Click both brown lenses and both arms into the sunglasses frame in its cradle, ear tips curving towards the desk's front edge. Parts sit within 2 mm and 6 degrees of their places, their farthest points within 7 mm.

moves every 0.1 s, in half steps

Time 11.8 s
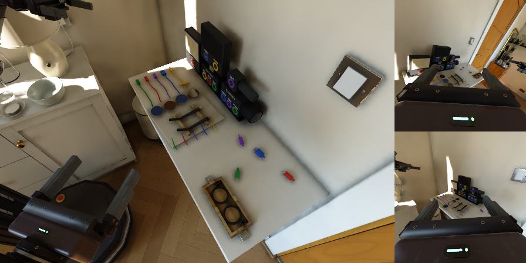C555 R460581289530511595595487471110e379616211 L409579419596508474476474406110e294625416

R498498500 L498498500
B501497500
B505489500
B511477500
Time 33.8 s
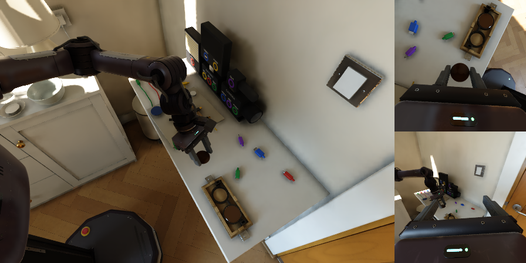C555 R512581243530511595595488471110e430616165 L505651325532591472434500425047e418594380

L544510401500532498500
L541514412500524498500
L534518426500516498500
L521518453
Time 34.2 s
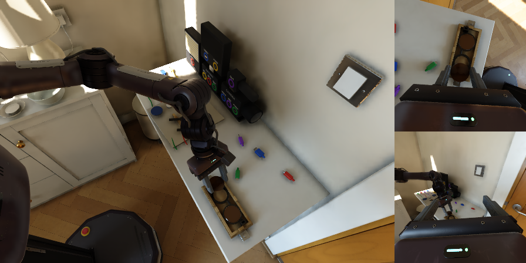C555 R512581243530511595595488471110e430616165 L514655305526590466421500439047e431593365

L509514479
L502512494
L498508500500500500500
hold
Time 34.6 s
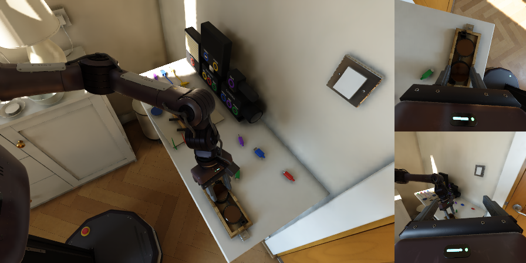C555 R512581244530511595595488471110e430616165 L516658302526590466421500439047e433594362

hold
hold
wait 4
L496498502
hold
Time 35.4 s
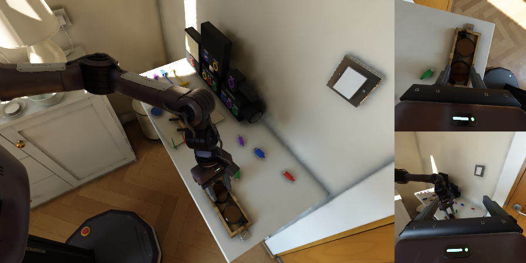C555 R512581243530511595595488471110e430616165 L516658302526590466421500439047e433594362

hold
hold
L498506500
L498512498
L500512496498500500500
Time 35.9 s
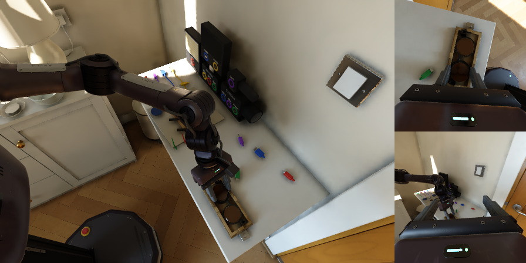C555 R512581243530511595595488471110e430616165 L516659302526590466421500439047e433594362

L500510496
L498508498
L498504500500500498505
hold
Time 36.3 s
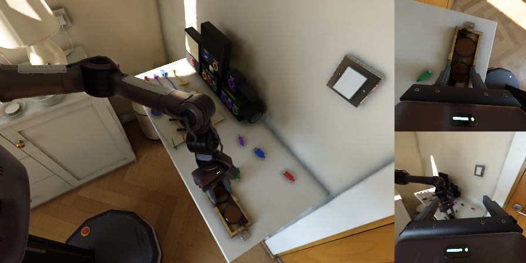C555 R512581243530511595595488471110e430616165 L516661302526590465421500439047e433595361

L496500502
hold
hold
L498494500
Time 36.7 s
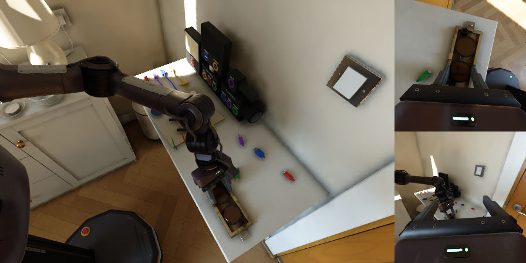C555 R512581243530511595595488471110e430616165 L516661302527590465421500439052e433595361

L498490498
L498490498
L498492500
hold
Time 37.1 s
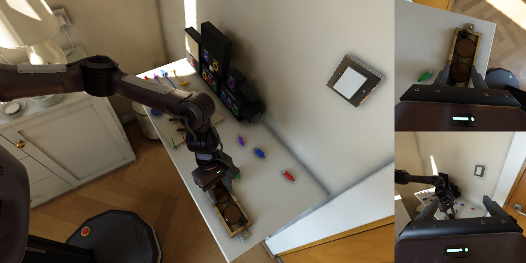C555 R512581243530511595595488471110e430616165 L516660301527590465421500439052e433595361

L498498500
L498500500500500500468
hold
hold
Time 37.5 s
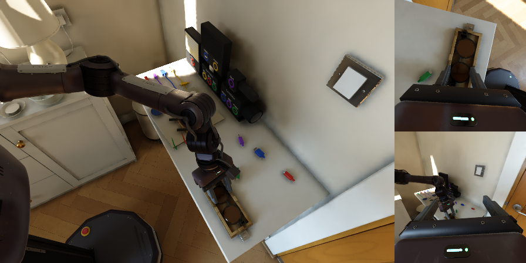C555 R512581243530511595595488471110e430616165 L517660301526590465421500439039e433595361

hold
hold
hold
hold
L496502500
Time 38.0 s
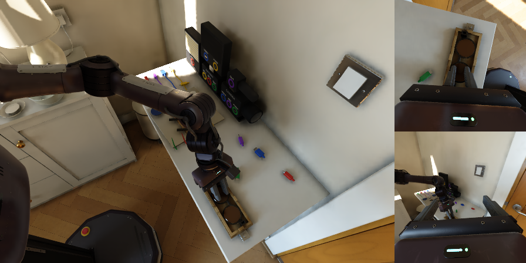C555 R512581243530511595595488471110e430616165 L517660301526590465421500439020e433595361

L496506500
L496510502
L498514502
L498522502
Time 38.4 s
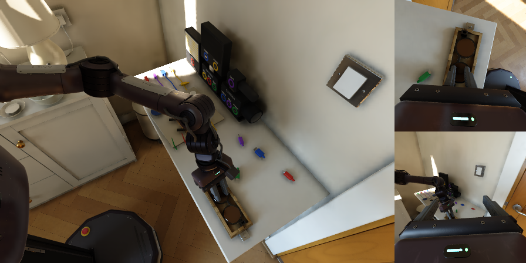C555 R511581243530511595595487471110e430616165 L517661301527590465421500439020e433595361

L496528502
L496534502
L496540502
L496542502
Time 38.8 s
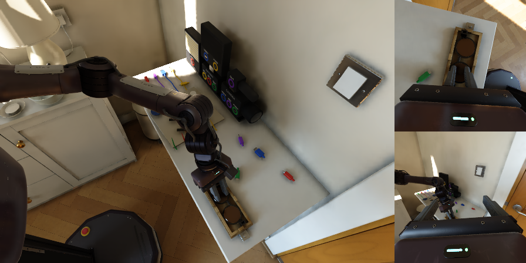C555 R511581243530511595595487471110e430616165 L516661301528589465421501439020e433595361

hold
hold
L498530502
L498518502502500504510
L498502502
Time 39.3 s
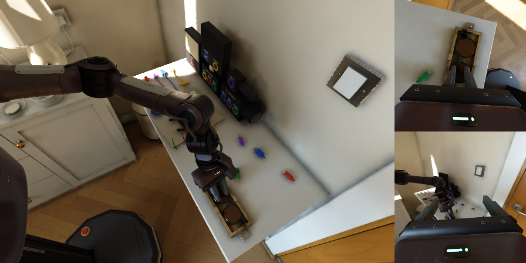C555 R512581243530511595595488471110e430616165 L516661301527590465420500440020e433595360

L496484504
L493468512500492498500
L488456527500482496500
L481454555500466492500
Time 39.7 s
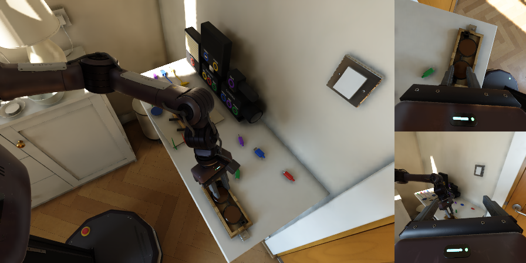C555 R512581243530511595595488471110e430616165 L516656304529590467425500434030e431594365

L477458581499450490500
L474466598497440490500
L474474602497440488500
L472480606497440488500
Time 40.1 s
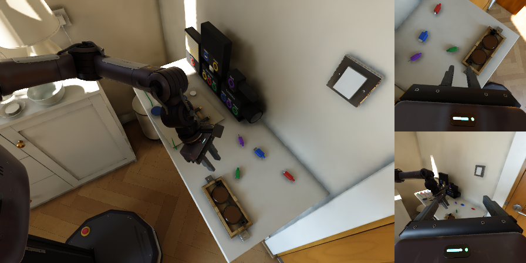C555 R512581244530511595595488471110e430616165 L511648325548586482459504409030e418596380

L470484608497442490500
L468488610499442490500
L464494610499442490500
L464496612499444490500
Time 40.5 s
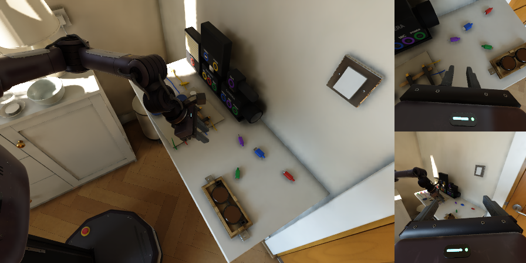C555 R512581243530511595595488471110e430616165 L505645349557582505503504400030e404596389

L464500614499444490500
L464504612497444490500
L464512608498448492500
L467522594500458494500
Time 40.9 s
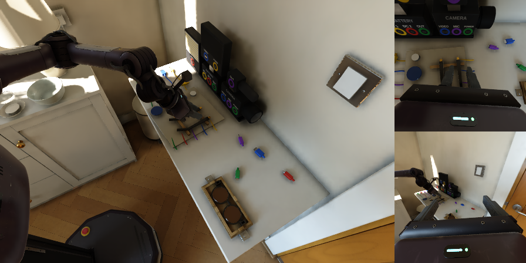C555 R512581243530511595595488471110e430616165 L498647374556578528544501410030e393596393

L472528576500470494500
L481528547500484496500
L489524523
L494520508
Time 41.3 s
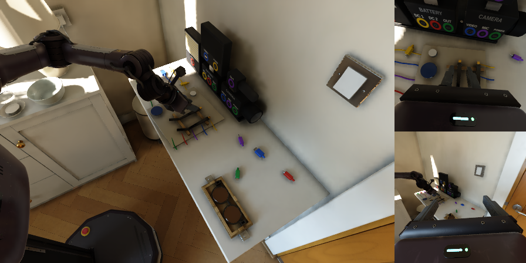C555 R512581244530511595595488471110e430616165 L494653386553577536556499417030e387597395

L498514502
L498506500
hold
L498500500
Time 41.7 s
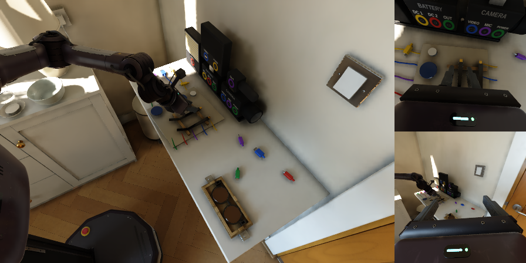C555 R512581243530511595595488471110e430616165 L494655386553577536556500417030e387597395

hold
hold
L498504498
L498512498
L498518500502502500500
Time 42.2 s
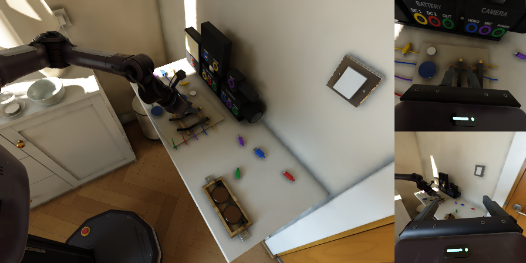C555 R512581243530511595595488471110e430616165 L494656386553577536556500417030e387597395

L500522500
L498520500
L498516500
L498510500
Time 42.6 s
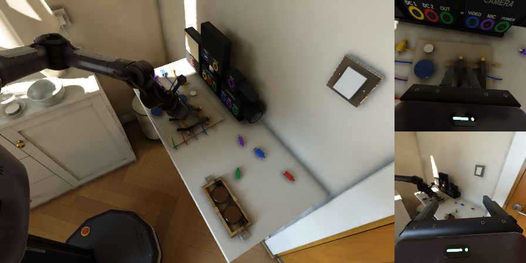C555 R512581243530511595595488471110e430616165 L494661386553576536555500417030e386598394

L498506500
L498502500
hold
L498498500500500500470
hold
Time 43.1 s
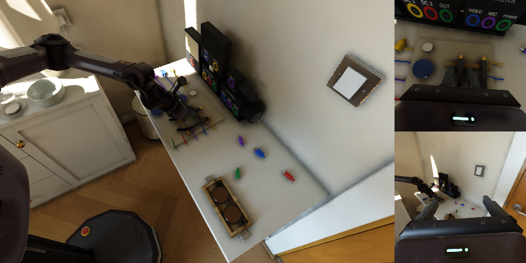C555 R512581243530511595595488471110e430616165 L494662386554576536555500417030e386599394

hold
hold
L498498500
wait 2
L498500500
hold
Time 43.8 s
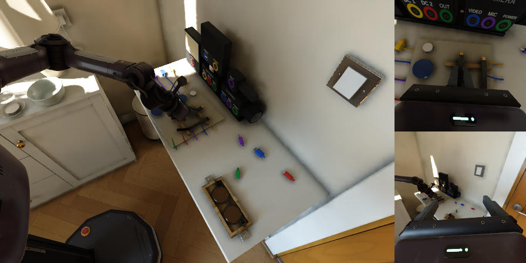C555 R512581243530511595595488471110e430616165 L494662386554576536555500417010e386599394

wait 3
L498502500
hold
hold
L498490498
L500474496
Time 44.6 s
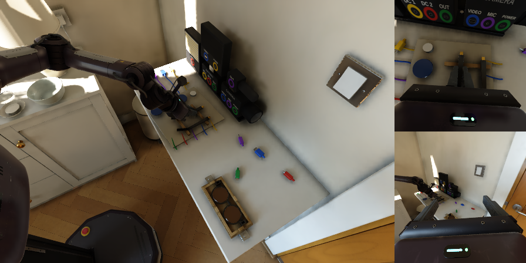C555 R512581244530511595595488471110e430616165 L494661385554576536555500417010e386599394

L503456490496498500500
L507448476492494498500
L517444449478484495500
L526446426462474494500
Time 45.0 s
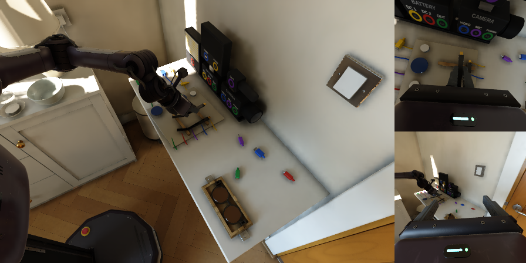C555 R512581244530511595595487471110e430616165 L497649377553579530562488422010e392599393

L531454412450470495500
L535466404446470495500e569492474
L534474402444470499500e563470482
L534478402442470501500e557462485
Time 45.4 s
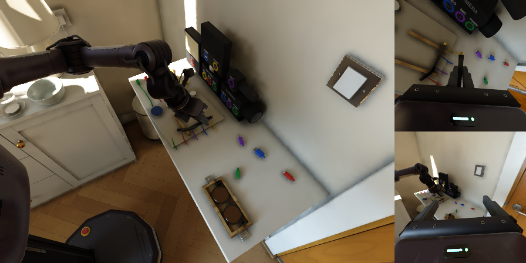C555 R512581243530511595595488471110e430616165 L505642356549587507577461450010e406597387

L532482398442472505500e551464483
L532484398442474507500e549468479
L534486398443474511500e547474475
L534490398443474513500e544494467
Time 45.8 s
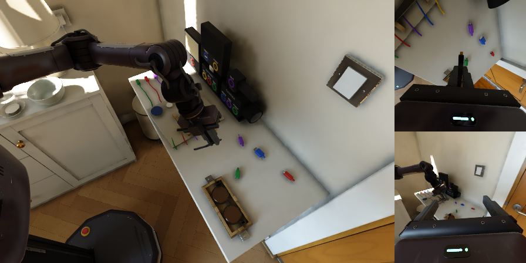C555 R512581243530511595595488471110e430616165 L513640333543588479587453487010e417590382

L534490398443474515500
L534492400445474517500
L534496400447474521500
L532498400447474523500
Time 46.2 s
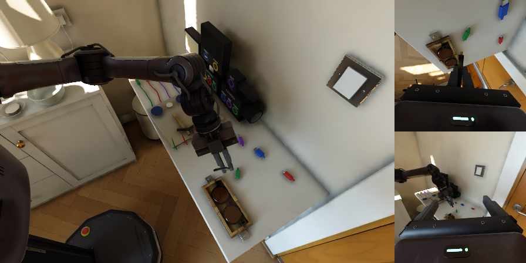C555 R512581243530511595595488471110e430617165 L521638310537579451593470522010e426594372

L532498402449472525500
L534502402451472527500
L535512406459476522500
L531520414471480518500
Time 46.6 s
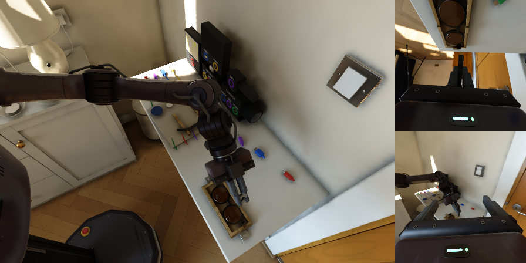C555 R512581243530511595595488471110e430617165 L529641288534567434589500545010e433599357

L521522441485488511500
L510522469
L501518490
L498514498
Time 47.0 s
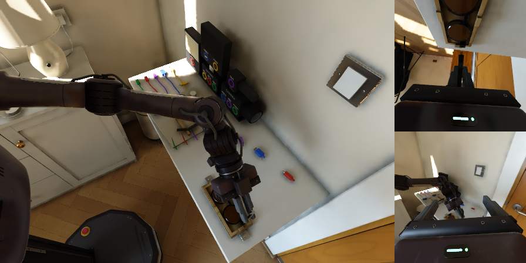C555 R512581243530511595595488471110e430617165 L531645281534565432587504548010e436601349

L496510502
L496506500
L496504500
L496504500
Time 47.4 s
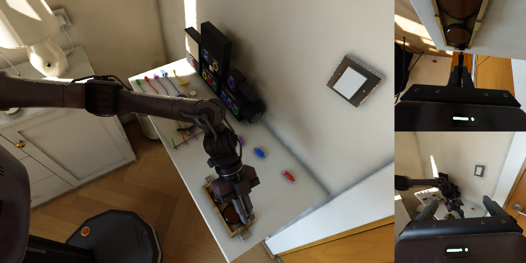C555 R512581243530511595595488471110e430617165 L531647281534565432588504548010e436601349

hold
hold
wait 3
L496496502
hold
